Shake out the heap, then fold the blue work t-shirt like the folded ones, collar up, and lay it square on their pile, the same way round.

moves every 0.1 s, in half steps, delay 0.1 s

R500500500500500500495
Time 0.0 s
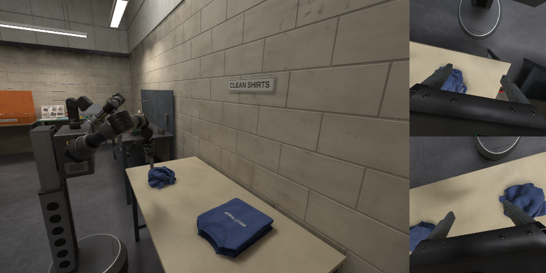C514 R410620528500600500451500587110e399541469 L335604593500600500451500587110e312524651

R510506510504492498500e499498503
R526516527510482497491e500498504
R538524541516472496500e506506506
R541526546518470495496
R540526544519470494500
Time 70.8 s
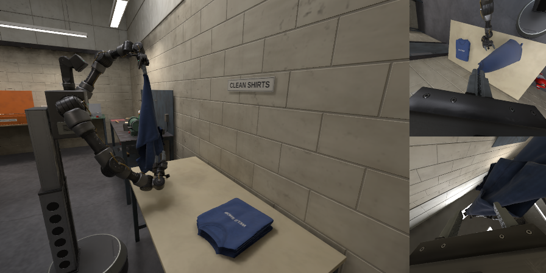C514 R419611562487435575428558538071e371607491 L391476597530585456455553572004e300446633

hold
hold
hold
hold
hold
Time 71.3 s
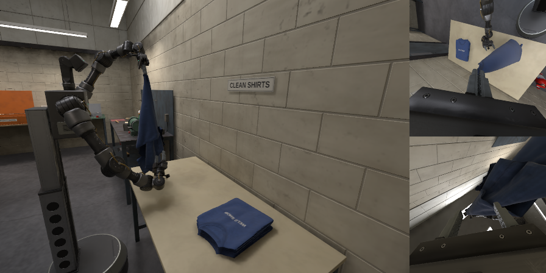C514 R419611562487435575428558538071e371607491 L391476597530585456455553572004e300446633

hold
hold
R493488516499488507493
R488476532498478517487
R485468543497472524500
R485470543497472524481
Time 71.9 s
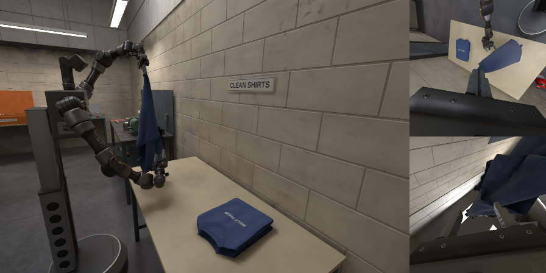C514 R418608567485435574419551529071e372606490 L391476597530585456455553572004e300446633

R484470541496470523500
R485468540496470523475
R485468540496470523500
R485470540497472524493 L500500500
R484470541497472524500
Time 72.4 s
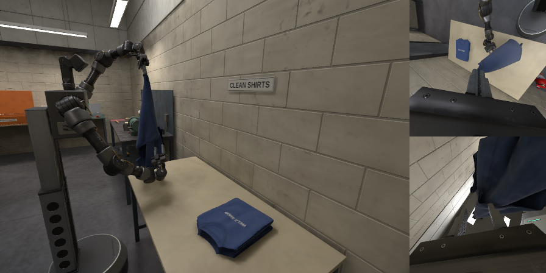C514 R414600577480433571406534506040e375604491 L391476597530585457455553572004e300446633

R484472538496474523500
R491480525498482513500
R497490511498492505500
hold
hold
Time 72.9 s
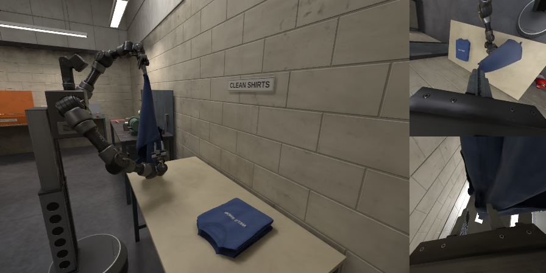C514 R412596582478432570403524493040e377603493 L391476597530585456455553572004e300446633

hold
hold
hold
hold
hold
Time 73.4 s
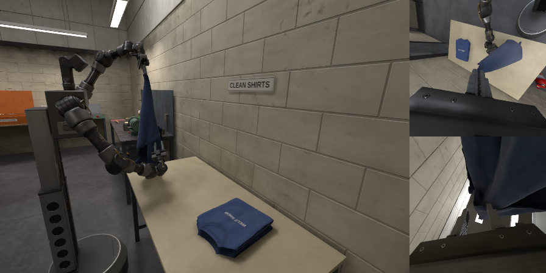C514 R412596582478432570403524493040e377603493 L391476597530585456455553572004e300446633

hold
hold
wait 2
R495484516
R491466533
R490456544
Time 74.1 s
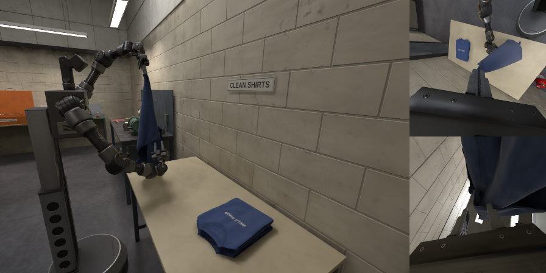C514 R412594584478432570403524493040e378602493 L391476597530585457455553572004e300446633

R490456544
R490456544
R488458541
R491472525
R496488509
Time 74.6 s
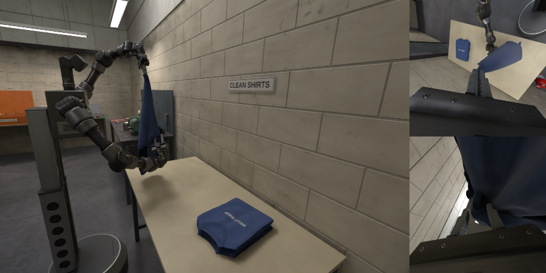C514 R409584594478432569403524493040e381600495 L391476597530585456455553572004e300446633

hold
R500500500500500500460
R500500500
hold
hold
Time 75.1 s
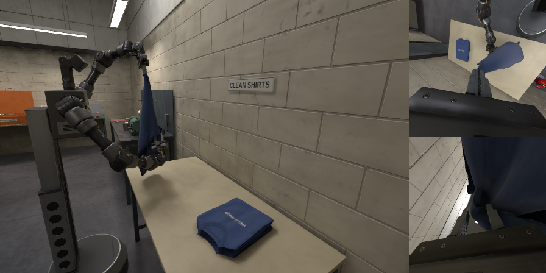C514 R409583595478432570403524493033e381600495 L391476597530585457455553572004e300446633

hold
hold
hold
hold
hold
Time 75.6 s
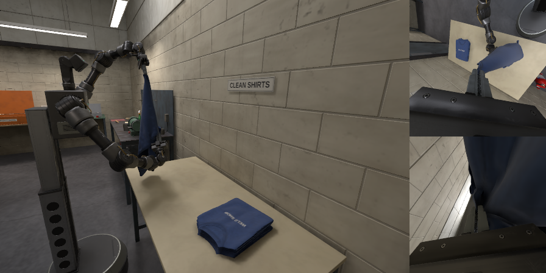C514 R409583595478432570403524493003e381600495 L391476597530585456455553572004e300446633

hold
hold
hold
hold
hold
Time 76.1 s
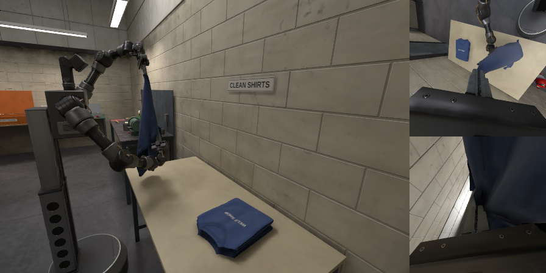C514 R409583595478432570403524493003e381600495 L391476597530585456455553572004e300446633

hold
hold
hold
hold
hold
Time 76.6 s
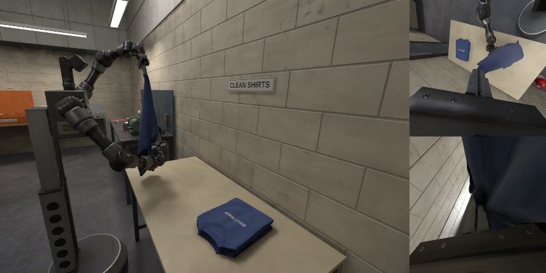C514 R409583595478432570403524493003e381600495 L391476597530585456455553572004e300446633

hold
hold
hold
hold
hold
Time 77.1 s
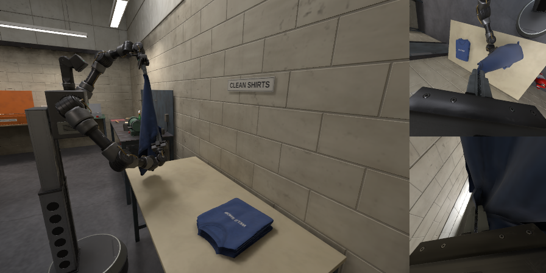C514 R409583595478432570403524493003e381600495 L391476597530585456455553572004e300446633

hold
hold
hold
hold
hold
hold
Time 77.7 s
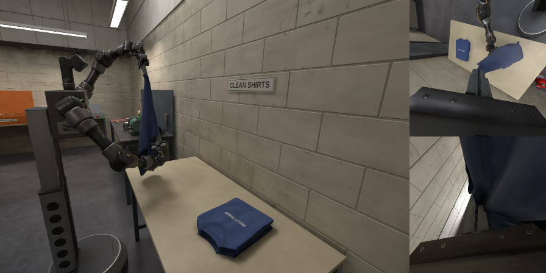C514 R409583595478432570403524493003e381600495 L391476597530585456455553572004e300446633

hold
hold
hold
hold
hold
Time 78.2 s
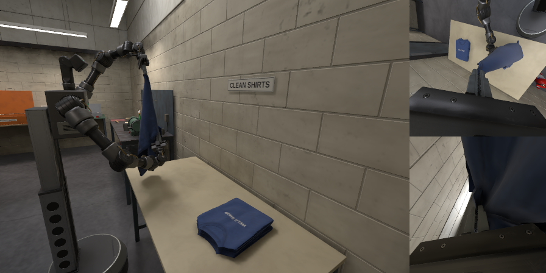C514 R409583595478432570403524493003e381600495 L391476597530585456455553572004e300446633

hold
hold
hold
hold
hold
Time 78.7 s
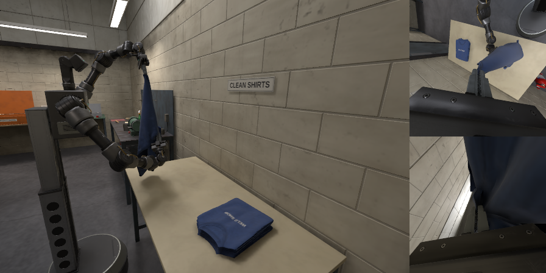C514 R409583595478432570403524493003e381600495 L391476597530585456455553572004e300446633

R508492486501510490500 L500498509495492503500
R517486473502520478500 L502498520489484506500
R521482463502526471500 L501498527486480508500
R522480465503526469500 L501498527486480508500
R522478465505526468500 L501498527486480508500
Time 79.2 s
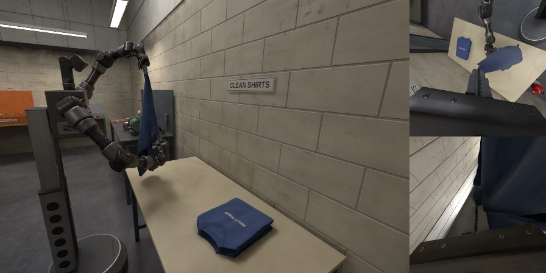C514 R413580589477434572409540508003e385596488 L391476601532583453444556561004e300447638

R522476465504526470500e527470469 L501498527486478508500
R522474465504526470500e526468468 L501498527486478508500
R521472468504526470500 L500498525485480506500
R521472468503526469500 L500498525485480506500
R522470470503526469500 L500498525486478508500
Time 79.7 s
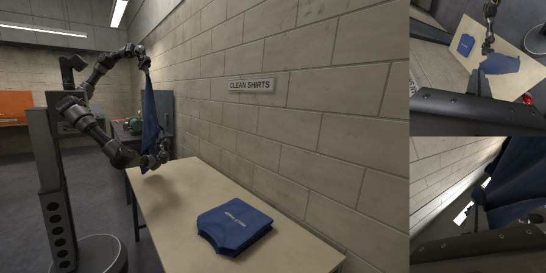C514 R418574581477438575425561527003e390589480 L392476607535579449431558544004e299449645

R522468470503526469500 L501498527486478508500
R520466471504526470500 L500498525486480508500
R520468471504526470500 L499498528486480508500
R520466471504526470500 L498498526486480508500
R520466473503524469500 L500498525486480508500
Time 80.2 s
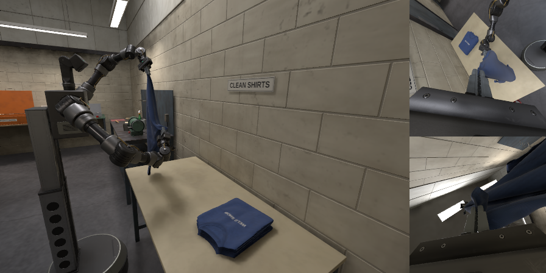C514 R423566574479441578451576543003e395581472 L392476614539575447421557523004e297452651

R520464473502524467500 L500498525483480507500
R520462473500522466500 L500498525483480507500
R521460472500520466500 L498500526481480506500
R521458475500518466500 L497500527481482506500
R521456475499518464500 L498498529481482506500
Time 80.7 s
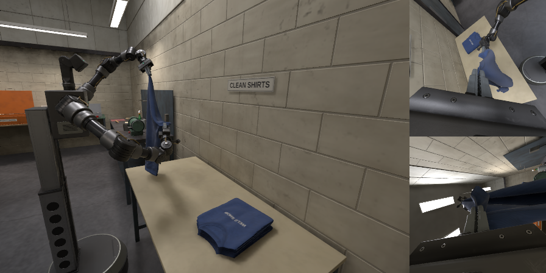C514 R429557567478447582482585550003e399570464 L392476620544570443416554501004e295456659

R521454477499520464500 L498500529481482506500
R525450475499520464500 L497500527481482506500
R523450476500520466500 L496500525481482506500
R521448477499520464500 L498502526481482506500
R520446478499520464500 L498502526481482506500
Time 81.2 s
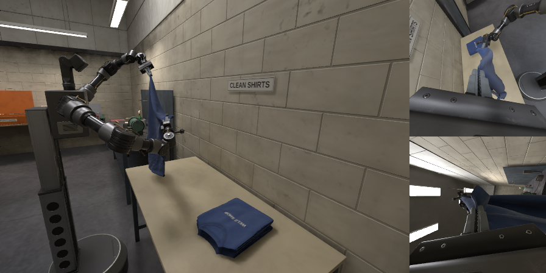C514 R434546561477455586516586549003e402557457 L392476627549563440415548480004e293461667

R521446480497520465500 L498504526481480506500
R522446481497520465500 L497502524482480508500
R518446483499520464500 L498502522482482508500
R516446484499520464500 L501502522481482506500
R516446484499518464500 L500504521481482506500
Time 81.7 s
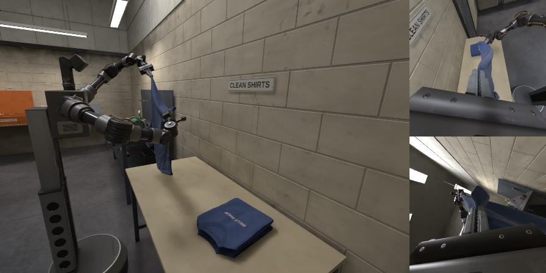C514 R439532557480463591549576542003e402545450 L392477632555556438417538460004e290467674

R514446488497516465500e500446484 L502506520480484504500
R512444489496512463500 L502504520479486503500
R510442490493510463500 L502506520479488503500
R510442490492508461500 L501506518480488502500
R510440490492508461500 L502510517480488502500
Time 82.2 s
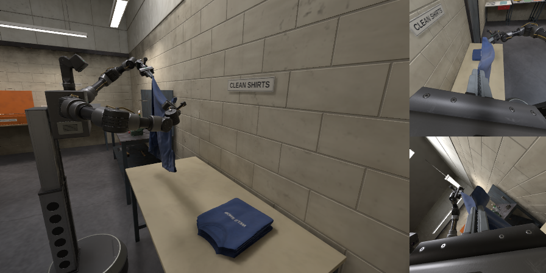C514 R442519554479473594574559533003e402532447 L392479637561547437422527444004e288474682

R510440490492508461500 L501510515480488502500
R510440490493508463500 L501514515479488503500
R510440492493508463500 L501514515478488501500
R508438493492508461500 L503516514478490501500
R508438493492510461500 L504516516479490500500
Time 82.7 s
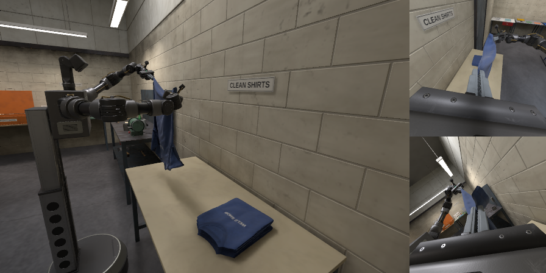C514 R445505552478486597591534525003e401521446 L393482641567537436427515433004e286484688

R508436493492510461500 L503516514480490502500
R506438494492508461500 L502518512480488502500
R505436497492508461500 L505518509479488503500
R504440498491508464500 L504518507480488502500
R503460501495506475500 L503512505487492501500
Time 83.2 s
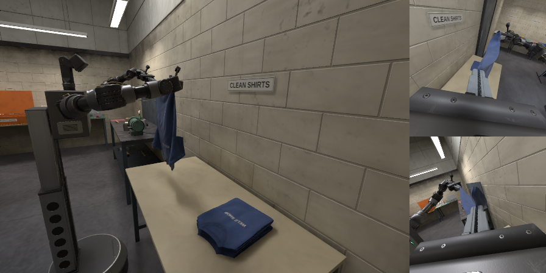C514 R447489551483498598598504517003e400507446 L395486643572527437434502425004e284493693

hold
R502498499
hold
hold
hold
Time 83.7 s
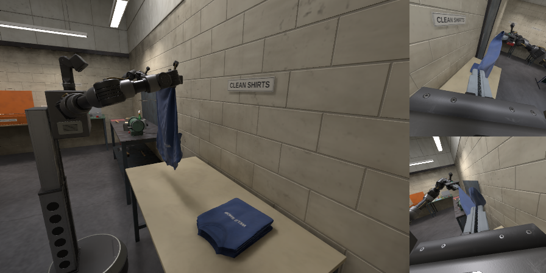C514 R447487551484500599599500516003e399506446 L395487644573526437435500424004e283495694

hold
R496498502
R496498502
hold
hold
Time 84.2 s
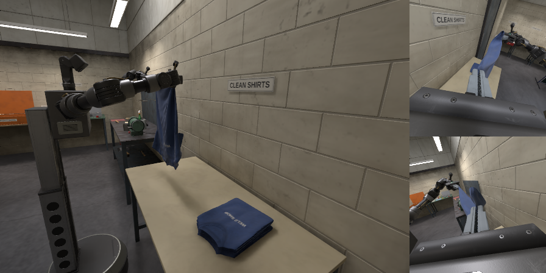C514 R447487551484500599599500516003e399506446 L395487644573526437435500424004e283495694

hold
hold
hold
hold
hold
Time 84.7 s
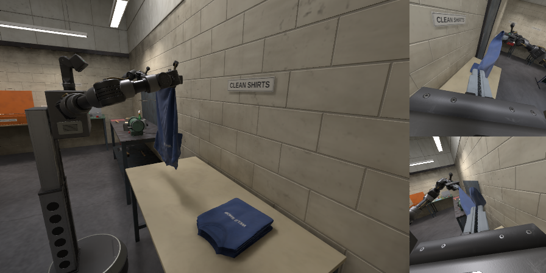C514 R447487551484500599599500516003e399506446 L395487644573526437435500424004e283495694

hold
hold
R517492507 L514458513
R536480512 L529420528
R551462522 L546406534
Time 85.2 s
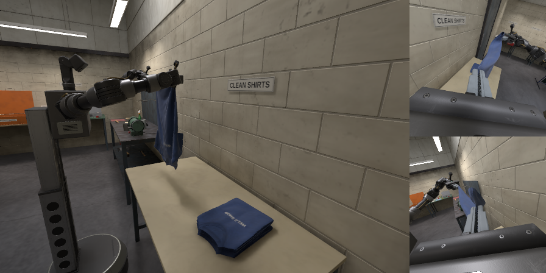C514 R449486552484500599599500516003e401505449 L397480646573526437435500424004e286491691

R547460522 L544438526
R496512497 L497508495e509526509
R437578464 L435578465
R393622438e437560373 L389622447
R389608440 L390606444
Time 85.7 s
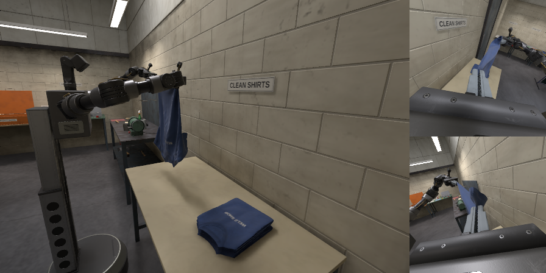C514 R446495550485500599599500515003e397509442 L393486644574526438435500424004e284498695

R429562462 L430562463
R493508495 L493506495
R561446533 L560444531
R602400558 L603400555e576418451
R614376567 L615376565498502501500e584380424
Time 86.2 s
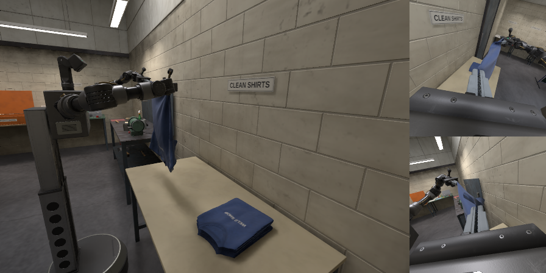C514 R446492550483500599599500517003e399507445 L393484644573526437435500424004e285496694

R582400549 L582398549500500500500e560396431
R534442520 L531440524
R475508484 L473510488e488520516
R426572456 L427572458e453588560
R398618439 L399616444e421616577
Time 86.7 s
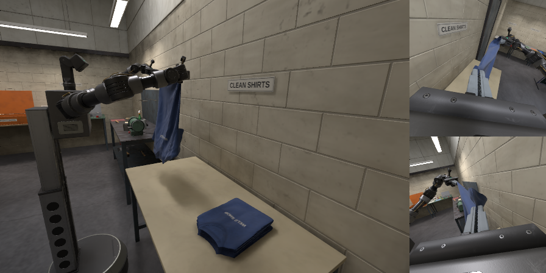C514 R452485553484500599599500516003e402503451 L399477647573526437435500424004e290490690

R394628440 L394626444e411608567
R425590459 L423588460
R467538482 L465538483
R526470513 L524470514
R571422538 L572422540
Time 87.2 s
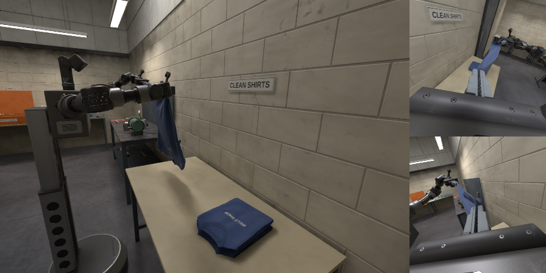C514 R438500545484499599599500516003e394511437 L385492640574526437435500424004e279503698

R597392556 L598392554e579412445
R600390557 L601388556e586402428
R570414541 L570412541e564422438
hold
R473522483 L472524486e487536523
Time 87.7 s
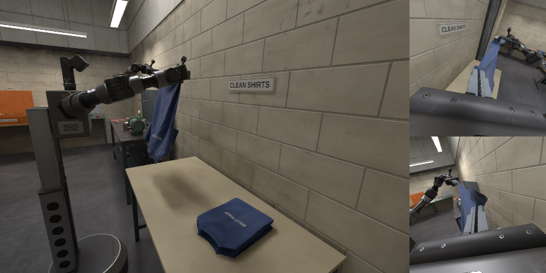C514 R458480556483500599599500517003e404501459 L405471651573526437434500425004e295485685

R426580456 L426582456e459606563
R399622441 L398622447e448652576
R409612450 L409610454e449630557
R458554477 L458552482
R507496505 L508494507
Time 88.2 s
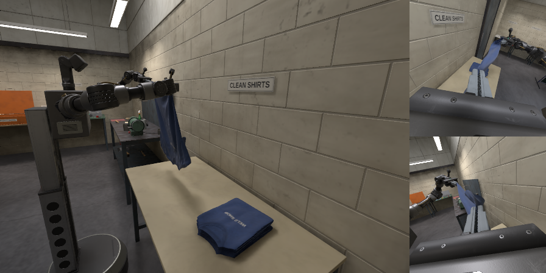C514 R440499547485499599599500515003e395511438 L387491641574526438435500424004e286509697

R539462522 L539460522
R542462523 L542462523
R526474513 L526474513
hold
hold
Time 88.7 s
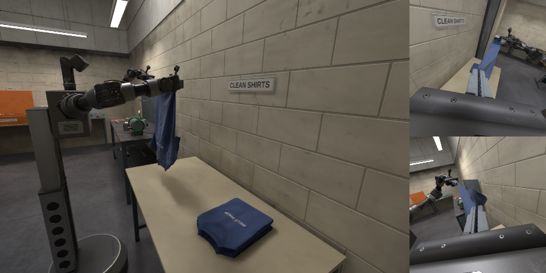C514 R448493551484500599599500516003e399507445 L395485645573526437435500424004e291503694

hold
hold
hold
R505502502
R505502502 L504502503
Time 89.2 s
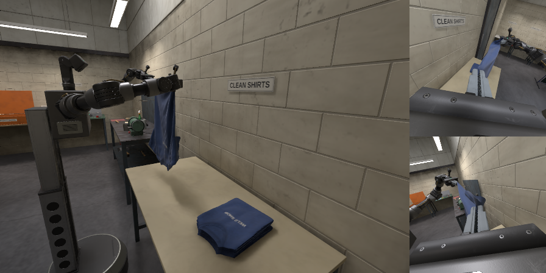C514 R447493550484500599599500516003e399507445 L394484645573526437435500424004e291503694

R503502501 L501500502
hold
hold
hold
hold
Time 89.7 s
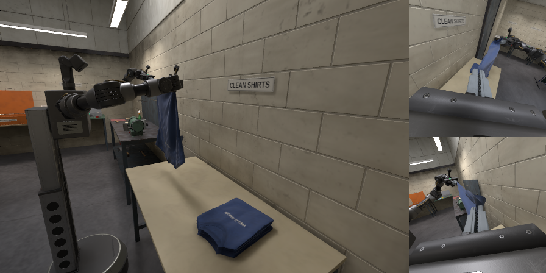C514 R448493551484500599599500516003e399508446 L395484645573526437435500424004e292503694

hold
hold
hold
hold
hold
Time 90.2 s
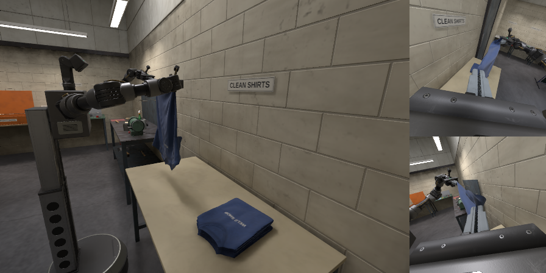C514 R448493551484500599599500516003e399508445 L395484645573526437435500424004e292503694

hold
hold
hold
hold
hold
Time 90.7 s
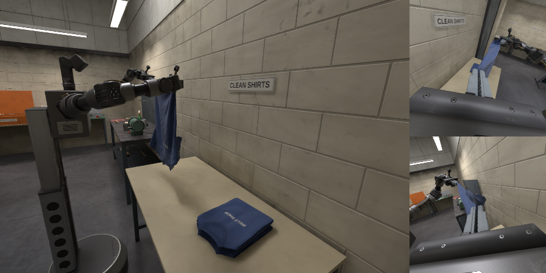C514 R448493551484500599599500516003e399508445 L395484645573526437435500424004e292503694

hold
hold
hold
hold
hold
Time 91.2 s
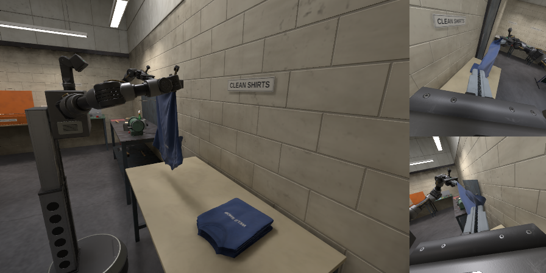C514 R448493551484500599599500516003e399508445 L395484645573526437435500424004e292503694

hold
hold
hold
hold
hold
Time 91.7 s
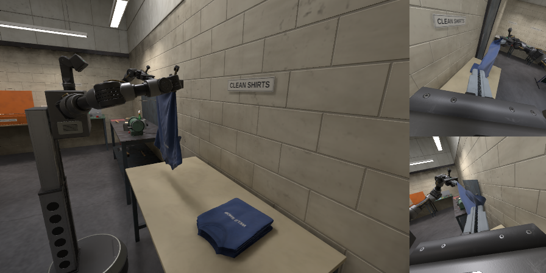C514 R448493551484500599599500516003e399508445 L395484645573526437435500424004e292503694

hold
hold
hold
hold
hold
